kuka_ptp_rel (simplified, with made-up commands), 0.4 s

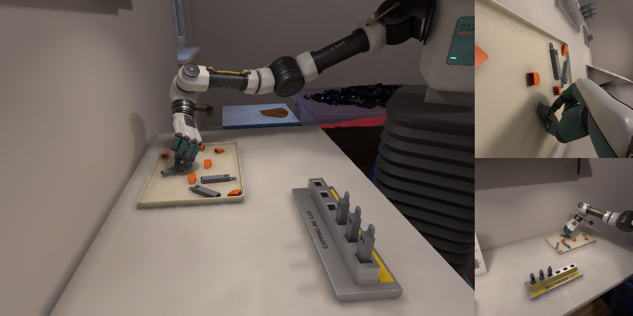R joints 44 51 51 81 -81 -113, 545 -578 22, 50 -15 -85, 29 96 0, 4, tips 15 33 124, 16 61 125, 6 44 70, -10 40 62, -21 39 56. Torso joints 269. Base. Camera 993 -53 366, -72 -53 -44, -58 82 -4

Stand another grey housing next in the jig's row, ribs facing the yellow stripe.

PTP_REL {A1 -1.13, A2 1.67, A3 7.39, A4 2.60, A5 -1.59, A6 11.30}
GRIP(0.0)
SET_middle({middle_x 0.1, middle_y 0.2, middle_z -3.2})
SET_ring({ring_x 0.1, ring_y -0.1, ring_z -1.8})
SET_little({little_x -0.6, little_y 0.2, little_z -2.2})
